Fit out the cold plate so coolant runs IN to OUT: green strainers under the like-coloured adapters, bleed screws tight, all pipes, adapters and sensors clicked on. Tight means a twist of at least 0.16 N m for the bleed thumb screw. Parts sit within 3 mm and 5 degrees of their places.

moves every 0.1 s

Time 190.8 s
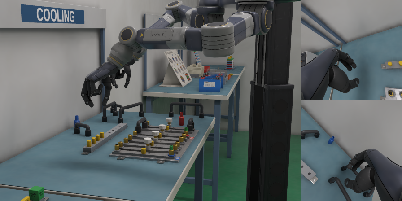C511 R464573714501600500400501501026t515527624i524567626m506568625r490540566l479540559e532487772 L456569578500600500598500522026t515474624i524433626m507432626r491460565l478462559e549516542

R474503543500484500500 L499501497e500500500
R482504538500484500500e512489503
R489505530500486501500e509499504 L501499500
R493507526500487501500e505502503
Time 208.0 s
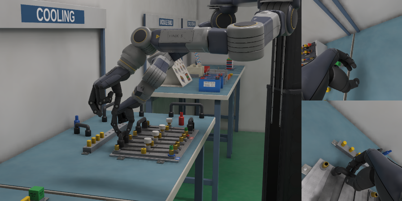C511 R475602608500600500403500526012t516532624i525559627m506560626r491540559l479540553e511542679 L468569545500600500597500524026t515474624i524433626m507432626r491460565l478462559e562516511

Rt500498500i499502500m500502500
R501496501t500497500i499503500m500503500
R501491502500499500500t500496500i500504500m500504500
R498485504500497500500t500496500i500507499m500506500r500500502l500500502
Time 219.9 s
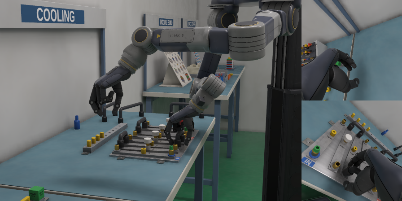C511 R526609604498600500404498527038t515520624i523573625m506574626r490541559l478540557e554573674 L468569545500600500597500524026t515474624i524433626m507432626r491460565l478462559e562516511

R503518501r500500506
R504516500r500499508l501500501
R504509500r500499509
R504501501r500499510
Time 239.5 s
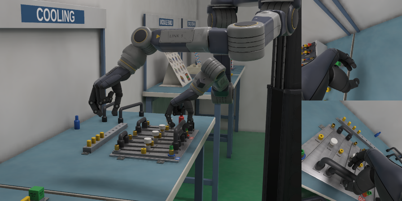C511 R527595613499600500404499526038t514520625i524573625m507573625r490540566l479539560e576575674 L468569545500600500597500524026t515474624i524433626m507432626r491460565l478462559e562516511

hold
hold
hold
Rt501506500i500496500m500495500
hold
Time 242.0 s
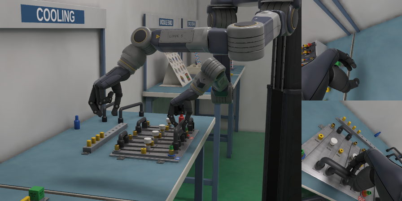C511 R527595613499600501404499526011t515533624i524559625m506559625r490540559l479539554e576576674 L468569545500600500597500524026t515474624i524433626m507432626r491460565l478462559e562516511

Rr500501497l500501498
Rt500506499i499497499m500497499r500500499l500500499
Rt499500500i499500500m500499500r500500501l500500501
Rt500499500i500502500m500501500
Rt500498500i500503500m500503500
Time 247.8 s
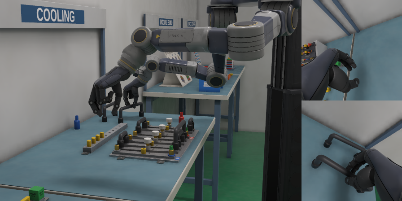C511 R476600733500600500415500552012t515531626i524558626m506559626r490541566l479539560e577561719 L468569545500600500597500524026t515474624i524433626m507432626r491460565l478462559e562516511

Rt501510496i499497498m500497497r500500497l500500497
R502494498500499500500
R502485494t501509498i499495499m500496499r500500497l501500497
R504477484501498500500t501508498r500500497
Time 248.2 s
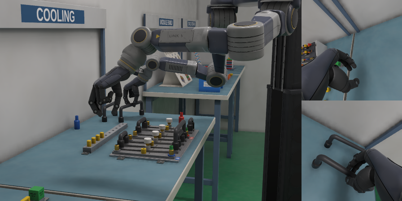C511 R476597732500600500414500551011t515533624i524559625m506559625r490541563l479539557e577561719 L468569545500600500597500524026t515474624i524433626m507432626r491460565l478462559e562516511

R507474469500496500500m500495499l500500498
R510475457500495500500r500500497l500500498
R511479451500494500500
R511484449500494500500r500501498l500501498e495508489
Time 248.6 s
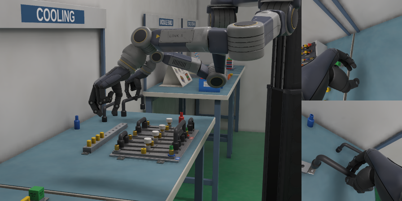C511 R479587715499600500411499545011t515532624i524559626m507559626r490540559l479539554e576562718 L468569545500600500597500524026t515474624i524433626m507432626r491460565l478462559e562516511

R511488449500495500500
R512490449500495499500
R512492449500495499500r499501499l500501499
R511495448499494500500
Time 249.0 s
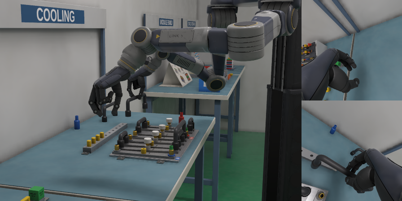C511 R484582692500600501408500538011t515532624i524559626m507559626r490541558l478541553e573565713 L468569545500600500597500524026t515474624i524433626m507432626r491460565l478462559e562516511

R511497448499494500500
R512502449500495500500
R512508450500495500500
R509512460500495500500
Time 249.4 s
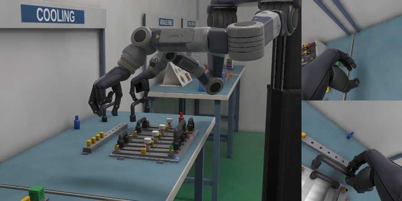C511 R489583670499600500405499530011t515532624i524559626m507559626r490542558l478541552e568569706 L468569545500600500597500524026t515474624i524433626m507432626r491460565l478462559e562516511

R506516476500496500500e500502495
R503514489e502500500
R502507498
hold
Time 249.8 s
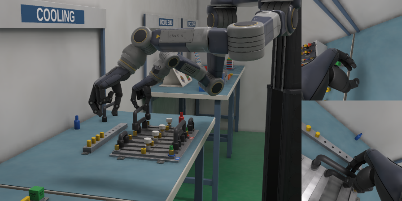C511 R490589663499600501404499527011t515532624i524559626m507559626r490542558l478541552e569569705 L468569545500600500597500524026t515474624i524433626m507432626r491460565l478462559e562516511

hold
R501499500
hold
hold
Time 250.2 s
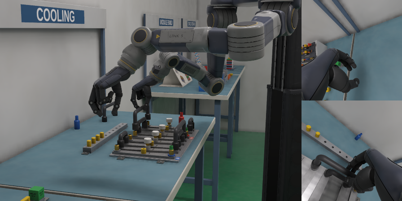C511 R490589663500600500404499527011t515532624i524559626m507559626r490542558l478541552e569569705 L468569545500600500597500524026t515474624i524433626m507432626r491460565l478462559e562516511

R502501502500500501500
R502502502499501503500
R502502501
R501503501500500501500
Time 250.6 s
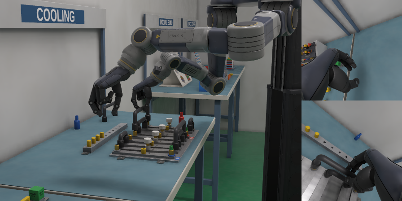C511 R490590663497600500404497528011t515532624i524559626m507559626r490542558l478541552e571569706 L468569545500600500597500524026t515474624i524433626m507432626r491460565l478462559e562516511

R501506501
R501509501
R501510501
R501509500
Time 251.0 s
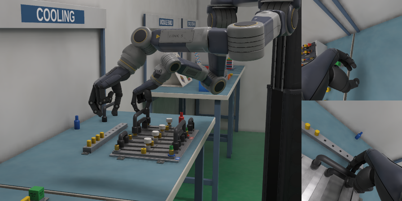C511 R490593663497600500404497528011t515532624i524559626m507559626r490542558l478541552e572568708 L468569545500600500597500524026t515474624i524433626m507432626r491460565l478462559e562516511

hold
hold
hold
R501500500500499500500t501504499i499498499m500498499
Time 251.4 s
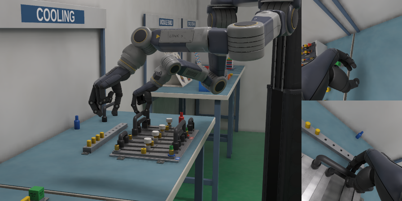C511 R490594663497600500404497528011t515532624i524559626m507559626r490542558l478541552e572568708 L468569545500600500597500524026t515474624i524433626m507432626r491460565l478462559e562516511

Rt500501500i500499500m500499500
Rt500499500i500502500m500502500
R501500499t500497500i500503500m500503500
R500502494500500499500t500496500i500504500m500504500
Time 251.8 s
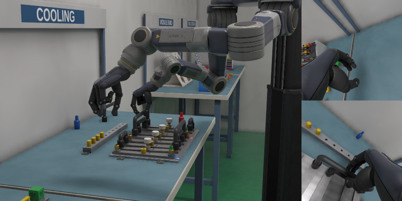C511 R490595663497600500404497527016t515530625i524561626m507561626r490542558l478541552e572568708 L468569545500600500597500524026t515474624i524433626m507432626r491460565l478462559e562516511

R500505488500500497500t500493500i500509500m500509500r500500502l500500502
R501511484t500490500i500512500m500512500r500500503e499509479
R501515485t500493499m500509499r500499504l501497503e505508480
R501516491r500500504l501498503e505504489
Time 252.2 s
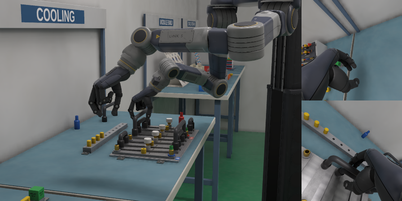C511 R490600656500600500404500527037t515521624i524573626m507573625r490541561l478539555e572571700 L468569545500600500597500524026t515474624i524433626m507432626r491460565l478462559e562516511

R501515497t500499500l500500503e502500500
R501514501r500500502l500500503
R502518501
R502518501r500499505l501500502
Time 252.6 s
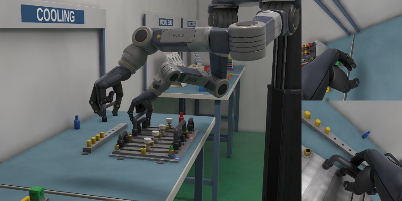C511 R489602656497600502404497526038t515520624i524574626m507573625r490542559l478539558e573571700 L468569545500600500597500524026t515474624i524433626m507432626r491460565l478462559e562516511

R503516500498500497500r500499507
R503509500l501500501
R502501501r500499508
R501492508r500499507
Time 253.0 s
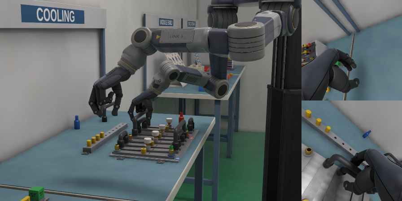C511 R490601656500600502403500526038t515520624i524574626m507573625r490541565l479539559e573572699 L468569545500600500597500524026t515474624i524433626m507432626r491460565l478462559e561516511

R501483517r500499508e501495512
R502481519r500499503e500494514
R502487515r500500499
R502494508r500501497
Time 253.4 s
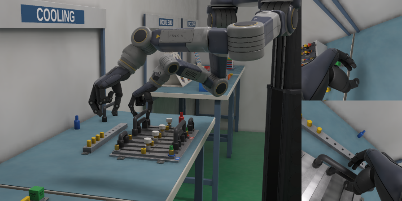C511 R490595663500600500404500527038t515520624i524574626m507573625r490540568l479539559e573570704 L468569545500600500597500524026t515474624i524433626m507432626r491460565l478462559e562516511

Rr500500498
R501499500r500500498
Rr500500499
Rt500505500i500494499m500496500
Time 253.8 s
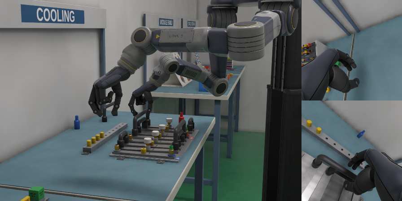C511 R490595663500600500404500527038t515520624i524574626m507573625r490540566l479539559e573570704 L468569545500600500597500524026t515474624i524433626m507432626r491460565l478462559e562516511

Ri500493499m500495500
Rt500505500
Rt500505500i500496500m500495500
Rt500504500i500496500m500495500
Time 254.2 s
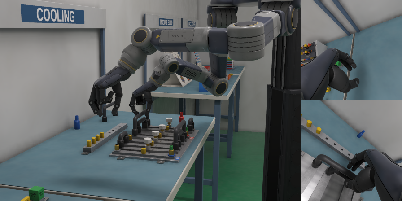C511 R490595663500600500404500527024t515527625i524566625m507567625r490540566l479539559e573570704 L468569545500600500597500524026t515474624i524433626m507432626r491460565l478462559e562516511

Rt500505500i500496500m500495500
Rt500505500i500496500m500495500
Rt500505500i500496500m500495500
Rt500505500i500496500m500495500
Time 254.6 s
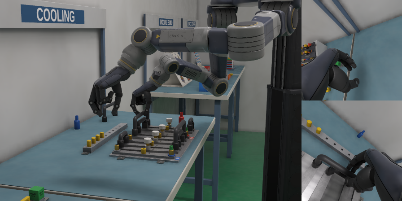C511 R490595663500600500404500527014t515532625i524561625m507561625r490540566l479539559e573570704 L468569545500600500597500524026t515474624i524433626m507432626r491460565l478462559e562516511

Rt500501500i500496500m500497500
Rt500503499i499499500m499498499
Rt501509497i499497499m499496498r500500498l500500499
Rt501515495i498495498m499494497r500500497l500500497
Ri499494498m500493497r500500497
Rt502515496i499493498m500492497r500500497l501501497
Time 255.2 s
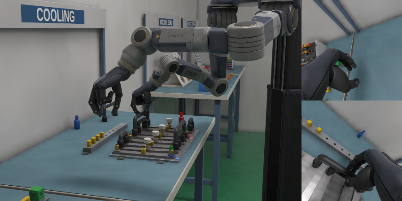C511 R490595663500600500404500527011t515534624i523560625m506560625r490540564l479539557e573570704 L468569545500600500597500524026t515474624i524433626m507432626r491460565l478462559e562516511

R501498501r500500497
R501497501r500500497l501501498
Rt501514495r500500497l500500498
hold
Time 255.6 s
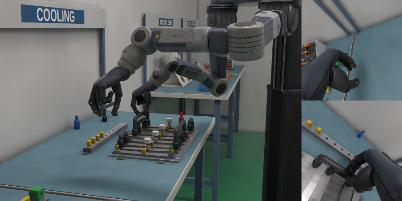C511 R490594663500600500404500527011t515534625i524560625m507560626r490540560l479540554e573570704 L468569545500600500597500524026t515474624i524433626m507432626r491460565l478462559e562516511

Rr500501497l500500498
hold
Rt501511496i499495498m499494497
Rt500504499i500498499m500498499r500499501
R501497500500499500500t500499500i500501500m500501500l500500501
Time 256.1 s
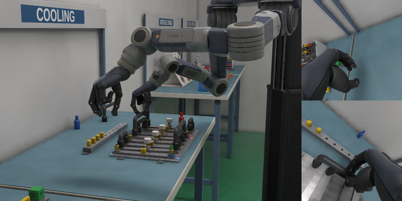C511 R490594663500600500404500527012t515533624i524560625m506560626r490541558l479540552e573570704 L468569545500600500597500524026t515474624i524433626m507432626r491460565l478462559e562516511

Rt500498500i500502500m500502500
R501497501500501500500t500497500i500504500m500504500r500500501
R501491503t500496500i500505500m500505500
R498484507t500495500i500505500m500506500r500500502l500500502
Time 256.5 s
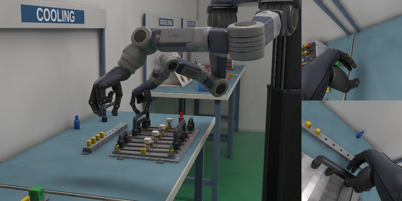C511 R490592664500600500404500527020t515529625i524564625m507564626r490540559l478540553e573570702 L468569545500600500597500524026t515474624i524433626m507432626r491460565l478462559e562516511

R490483521t500497500l500500503e494499501
R482486536m500502500r500500502l500500503e491495512
R477491545r500500502l500500503e491492519
R476496547r500500502e492490521
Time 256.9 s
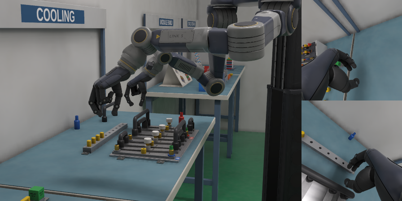C511 R483586677500600500404500527026t515526625i524567625m507568626r490540562l478540557e570569706 L468569545500600500597500524026t515474624i524433626m507432626r491460565l478462559e562516511

R476499548500500501500r500500502l500500502e493489522
R476501547r500500502
R476502546r500500502
R476503546r500501502l501499501
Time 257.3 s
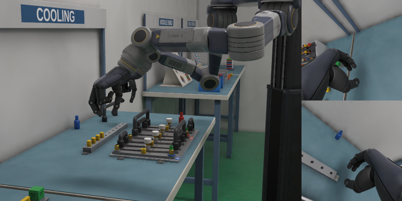C511 R471587698500600500404500527026t515526625i524567625m507568626r490540564l478540559e566563716 L468569545500600500597500524026t515474624i524433626m507432626r491460565l478462559e562516511

R476504547
R476505547r500500501
R476505546
R476506546e484485512
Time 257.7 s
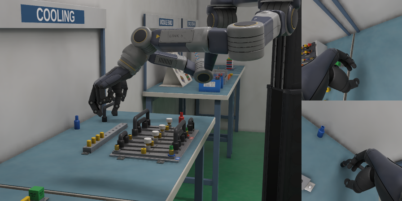C511 R462589716500600500404500527026t515526625i524567625m507568626r490540566l479539559e561556724 L468569545500600500597500524026t515474624i524433626m507432626r491460565l478462559e562516511

R476507545e483485510
R478508542500500501500e482485509
R483506534
R489505522
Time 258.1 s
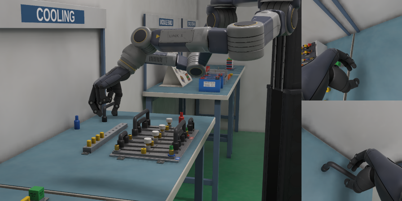C511 R450592737500600499404500527026t515526625i524567625m507568626r490540566l479539559e554549728 L467569545500600499597500524026t515474624i524433626m507432626r491460565l478462559e562516511

R496502510
R500500502
hold
hold
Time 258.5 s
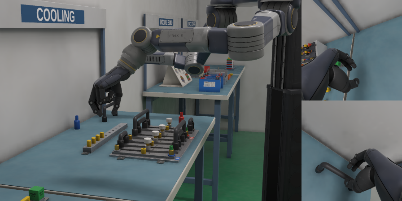C511 R449593740499600500404500527026t515526625i524567625m507568626r490540566l479539559e552548729 L468569545500600500597500524026t515474624i524433626m507432626r491460565l478462559e562516511

hold
hold
hold
R502500499
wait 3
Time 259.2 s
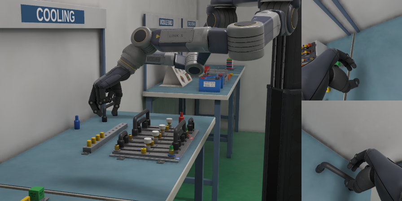C511 R449593739499600500404499527026t515526625i524567625m507568626r490540566l479539559e553549729 L468569545500600499597500524026t515474624i524433626m507432626r491460565l478462559e562516511

R501506500
R501513499
R501516499
R501513499500501500500
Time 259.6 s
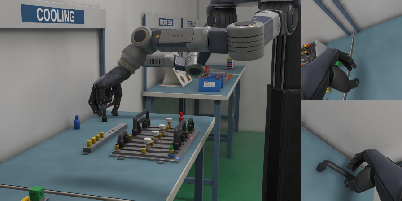C511 R449598739500600500404500527026t515526625i524567625m507568626r490540566l479539559e553550728 L468569545500600499597500524026t515474624i524433626m507432626r491460565l478462559e562516511

R501507500
hold
hold
R502499499
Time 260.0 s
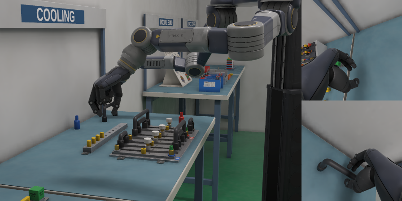C511 R449600739500600500404500527026t515526625i524567625m507568626r490540566l479539559e552550727 L468569545500600499597500524026t515474624i524433626m507432626r491460565l478462559e562516511

hold
hold
R500499500e498493506
Re499484514
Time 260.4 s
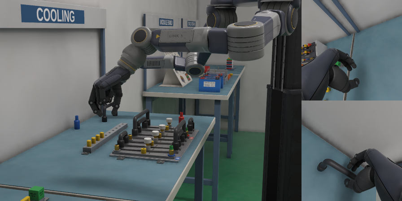C511 R448600739500600500404500527026t515526625i524567625m507568626r490540566l479539559e553549728 L468569545500600500597500524026t515474624i524433626m507432626r491460565l478462559e562516511

Re499479517
Re499478516
Re497477515
Re496476514
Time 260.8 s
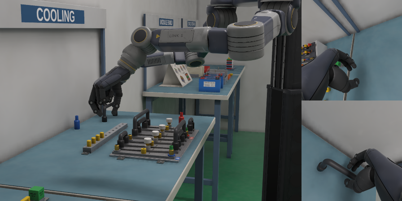C511 R449600739500600500404500527026t515526625i524567625m507568626r490540566l479539559e552540735 L468569545500600499597500524026t515474624i524433626m507432626r491460565l478462559e562516511

Re495475513
Re494478510
hold
hold
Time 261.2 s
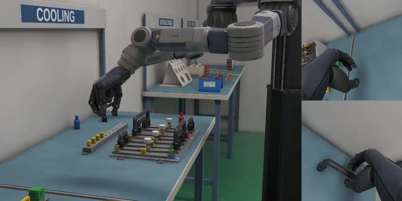C511 R449600739500600500404500527026t515526625i524567625m507568626r490540566l479539559e551532740 L468569545500600499597500524026t515474624i524433626m507432626r491460565l478462559e562516511

hold
Rt500503500i500498500m500497500
Rt500506500i500495500m500494500
hold
Rt500505500i500495500m500494500
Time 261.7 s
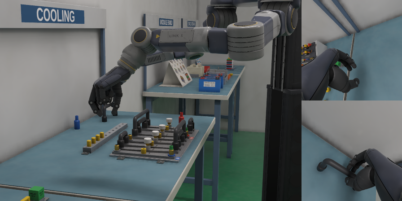C511 R449600739500600500404500527016t515531625i524563625m507562626r490540566l479539559e551532739 L468569545500600499597500524026t515474624i524433626m507432626r491460565l478462559e562516511

Rt500505500i500495500m500494500
Rt500505500i500495500m500494500
Rt500500499i500495500m500499499
Rt501506498i499499499m499497498
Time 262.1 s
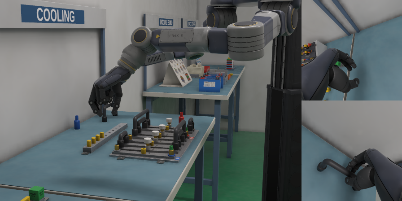C511 R449600739500600500404500527013t515531625i524558626m507559626r490540566l479539559e551532739 L468569545500600499597500524026t515474624i524433626m507432626r491460565l478462559e562516511

R502498500t501511497i499498499m499496498r500500497l500500498
R502491500e501501500
R501482499t501509498r500500497l501500497e502503499
R501472498i499496499m500495498r500500497e503504499
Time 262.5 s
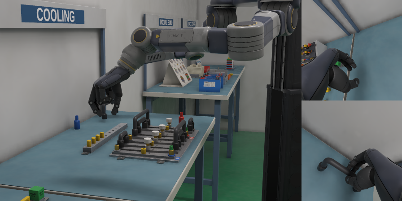C511 R449595739500600500404500527011t515534625i524560626m506559626r491540563l479539557e552532739 L468569545500600499597500524026t515474624i524433626m507432626r491460565l478462559e562516511

R501464499l501500498e502505498
R501461500t500508498r500500497l500500498e500505497
R501461499e498504497
R502467499i500496498r499501498l500501498e495505496
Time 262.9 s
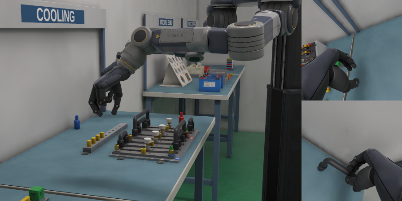C511 R449579739499600500404499528011t515533625i523560626m506559626r491540560l479539554e553534739 L468569545500600499597500524026t515474624i524433626m507432626r491460565l478462559e562516511

R501476499e495505496
R501486500e496503497
Rr500501499l500501499
hold
